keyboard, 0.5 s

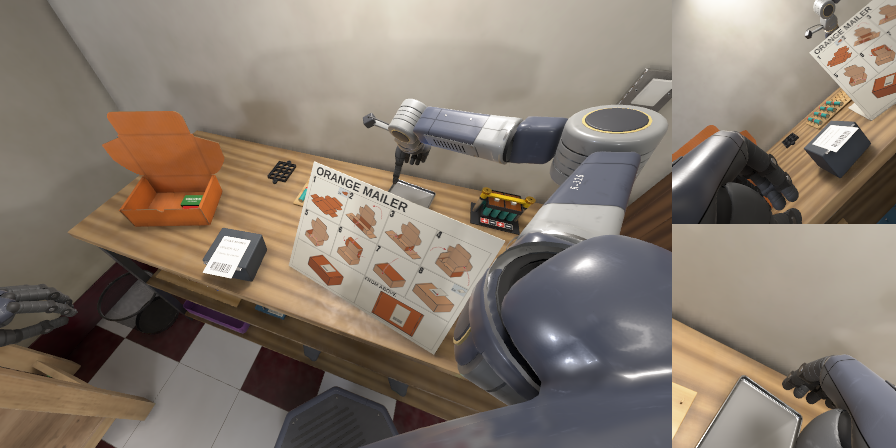R 195 489 612, 0 100 0, 51 0 86, 91, tips 15 -6 124, 21 100 126, 4 99 125, -12 100 122, -28 98 106. L -491 462 168, 29 87 41, -50 50 -70, 5, tips 15 -37 124, 21 -57 125, 4 -57 125, -12 -58 122, -28 -59 109. Base. Head -26 50. Camera 641, 0 77 64, 100 0 0

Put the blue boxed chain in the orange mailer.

R> a3 w1 x1 L> a3 f2 w1 B -13 -12 -0.1
